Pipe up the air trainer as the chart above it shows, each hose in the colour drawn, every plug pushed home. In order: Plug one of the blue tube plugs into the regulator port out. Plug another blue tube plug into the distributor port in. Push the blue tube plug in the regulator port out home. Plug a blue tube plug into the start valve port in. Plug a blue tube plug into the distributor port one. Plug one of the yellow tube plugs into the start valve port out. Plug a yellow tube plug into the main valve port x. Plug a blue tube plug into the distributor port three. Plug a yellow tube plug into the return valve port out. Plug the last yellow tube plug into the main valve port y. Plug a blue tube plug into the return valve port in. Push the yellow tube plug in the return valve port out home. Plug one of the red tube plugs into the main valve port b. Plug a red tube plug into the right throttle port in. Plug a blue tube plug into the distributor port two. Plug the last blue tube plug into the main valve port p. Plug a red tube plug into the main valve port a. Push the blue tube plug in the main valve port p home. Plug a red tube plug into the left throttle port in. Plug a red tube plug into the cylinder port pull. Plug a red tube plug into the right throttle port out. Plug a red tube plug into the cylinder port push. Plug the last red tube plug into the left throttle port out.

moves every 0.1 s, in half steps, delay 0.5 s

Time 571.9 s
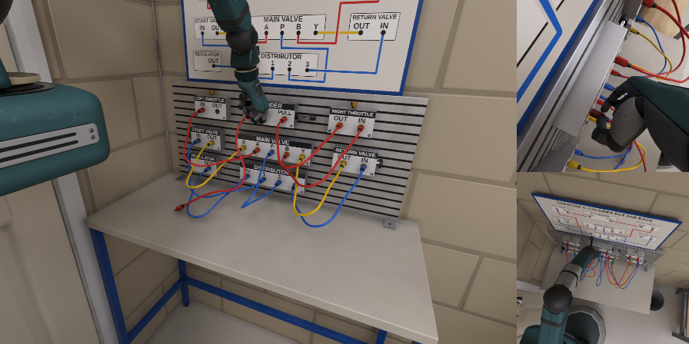C524 R492545462464573558570562464004t516533606i519560608m507546563e457430381

R500500498t501500501m500499505
hold
R499500496
R483494475501488496500
R463488448500474492500
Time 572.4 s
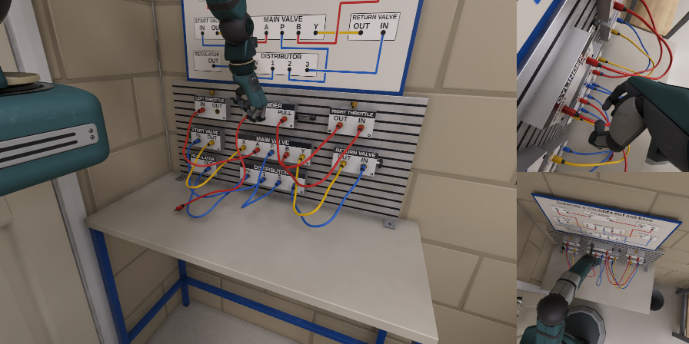C524 R490541450466573559569562462013t516527606i518566608m507544569e455422374

R449482429502468487500
R446482425501466485500
R446490433501464485500
R448500443499464486500
R450512453500466488500
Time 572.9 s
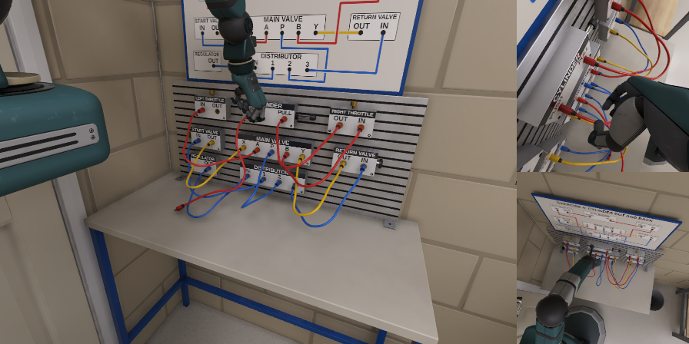C524 R488540446464574557572561466012t517527607i517566608m507543574e453419371

R450522463500466488500
R450532473500464488500
R451540481500464488500
R452544485500464488500
R453546487502464487500
